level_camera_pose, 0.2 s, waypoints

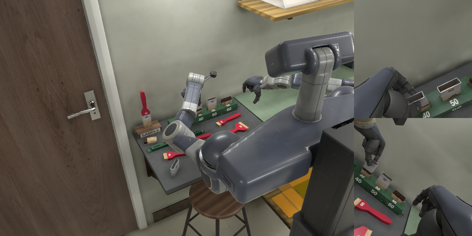R 282 799 1202, -14 95 26, -48 -30 82, 42, tips 15 7 124, 14 86 125, 6 43 74, -10 40 66, -21 39 59. L 39 851 1250, 23 97 12, 45 1 -89, 4, tips 15 -32 124, 16 -59 125, 7 -45 64, -10 -42 57, -22 -41 51. Base. Camera 959, -4 60 80, 100 7 0
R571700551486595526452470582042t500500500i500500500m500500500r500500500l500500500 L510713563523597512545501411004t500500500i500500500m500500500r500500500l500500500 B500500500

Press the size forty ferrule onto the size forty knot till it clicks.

L510715563523597512545501411000t501492498i501508497l501500500
